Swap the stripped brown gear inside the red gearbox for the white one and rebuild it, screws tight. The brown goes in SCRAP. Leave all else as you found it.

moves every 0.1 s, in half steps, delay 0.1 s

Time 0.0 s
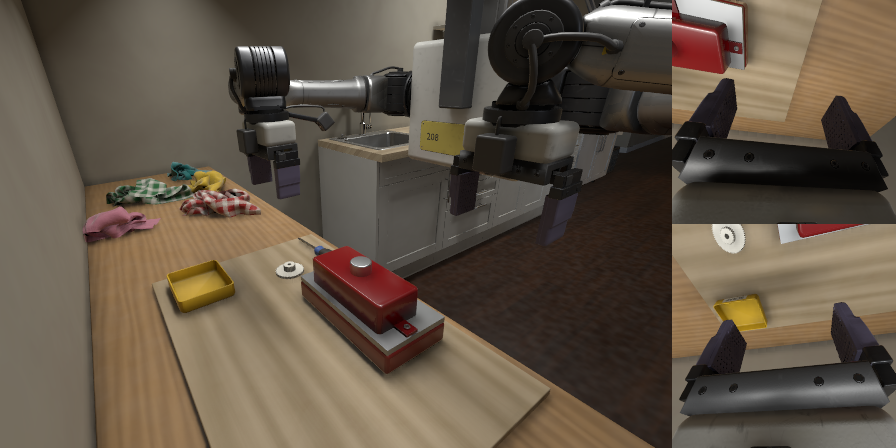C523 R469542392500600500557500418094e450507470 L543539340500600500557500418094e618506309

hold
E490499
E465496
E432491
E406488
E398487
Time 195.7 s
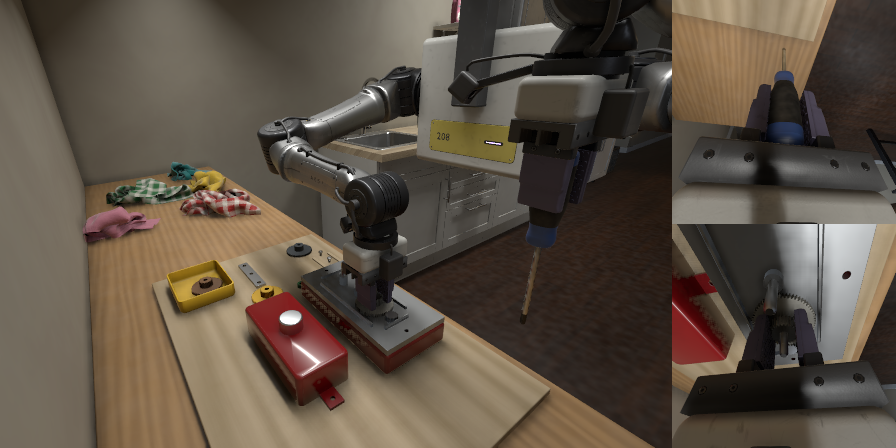C523 R510587370500600500582500557033e468533440 L548529329500600500583500556029e623504303

hold
R500498500
R500492500
R500480500
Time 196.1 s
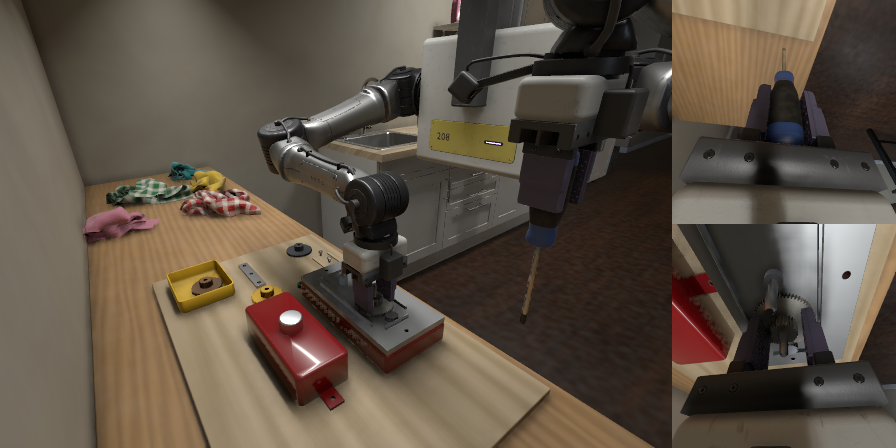C523 R510586370500600500582500557036e468533440 L548529329500600500583500556029e623504303

R498466499
R498454499e495472497
R498454499e495470497
R499460502e493472501
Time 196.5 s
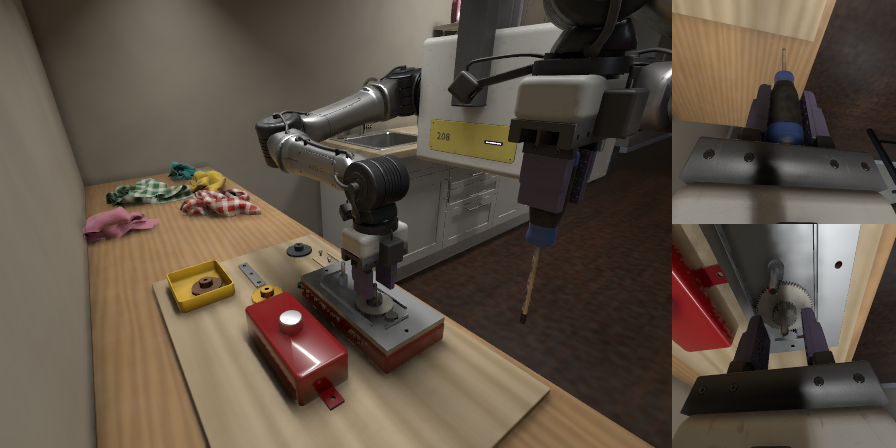C523 R510578370500600500582500557036e467528439 L548529329500600500583500556029e623504303

R495470513
R487478527
R473486549
R462494568
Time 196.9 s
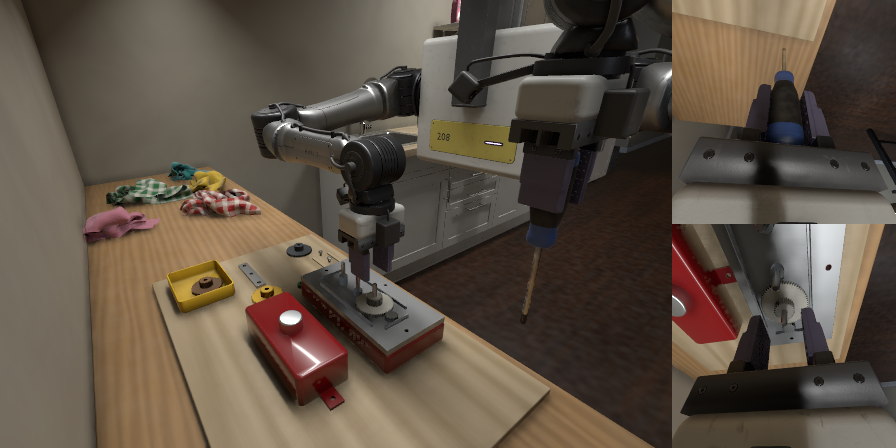C523 R507573375500600500582500557036e463525444 L548529329500600500583500556029e623504303

R454500584
R450504591
R450512591
R452522590
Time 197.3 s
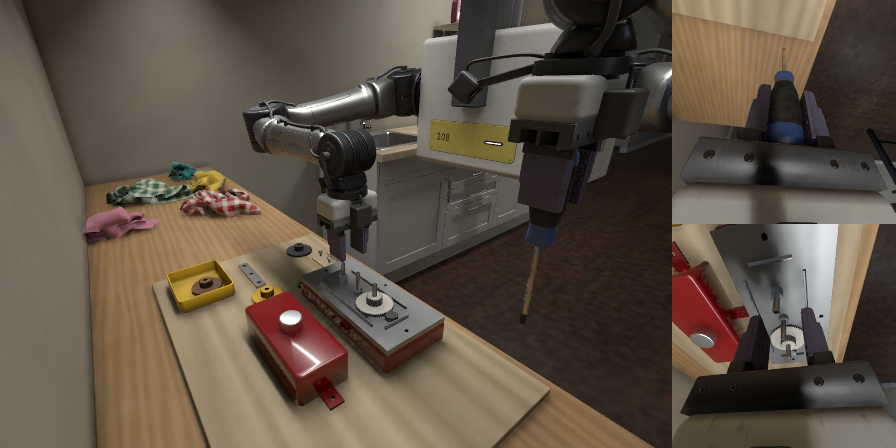C523 R497574393500600500582501557036e455525463 L548529329500600500583500556029e623504303

R454534587
R458546580e485512593
R464558565
R473560549
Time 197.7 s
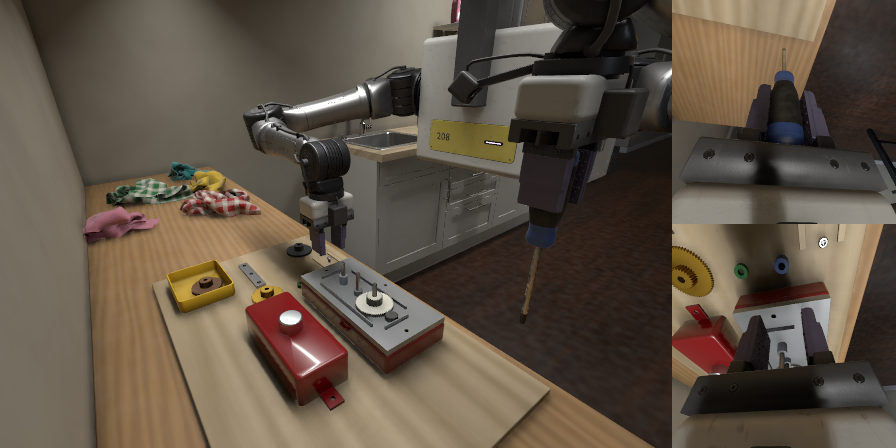C523 R489583409500600500582500557036e451528482 L548529329500600500583500556029e623504303

R484554530
R492538514
R498520504
hold
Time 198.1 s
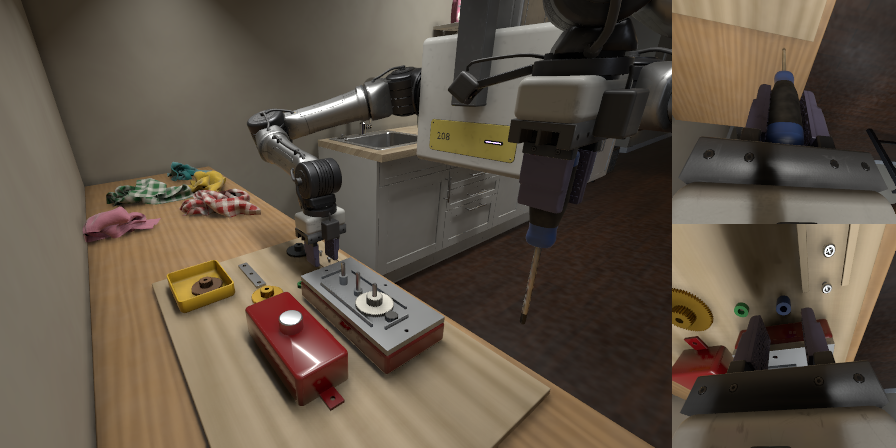C523 R487591414500600500582500557036e452532487 L548529329500600500583500556029e623504303

hold
R500500500
R500502500
R498508499
R498516499
R500526500
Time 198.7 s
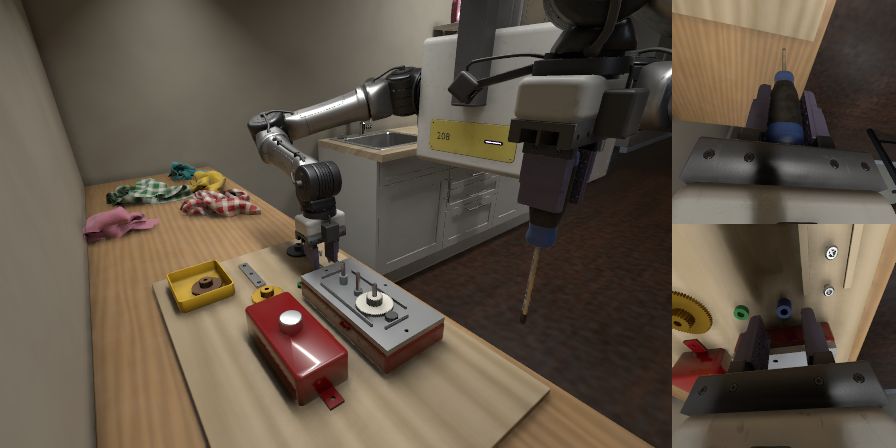C523 R486593414500600500582500557036e452533486 L548529329500600500583500556029e623504303

R502534501
R500534500
R500532500
R500522500
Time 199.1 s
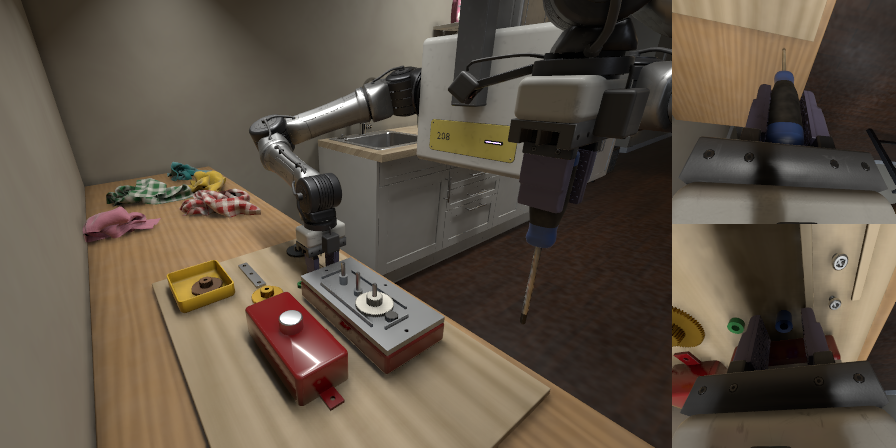C523 R486600414500600500582500557036e453537486 L548529329500600500583500556029e623504303

R500512500
R500504500
R500504500500500500463
hold
hold
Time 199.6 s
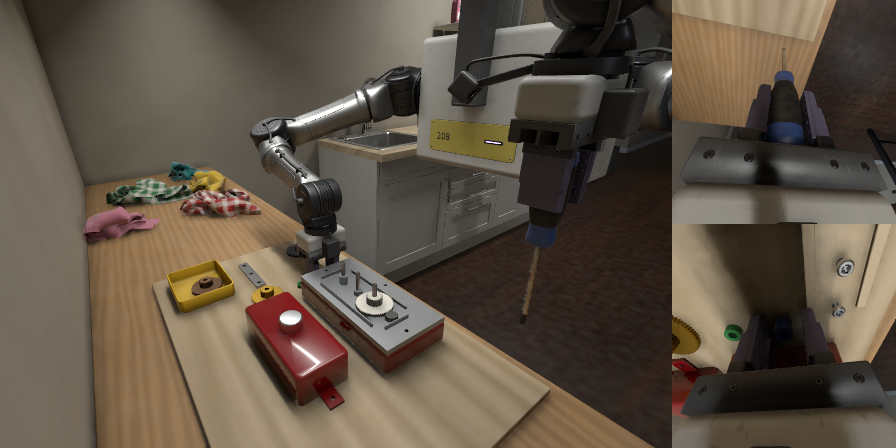C523 R486601414500600500582500557036e453537486 L548529329500600500583500556029e623504303

hold
hold
hold
hold
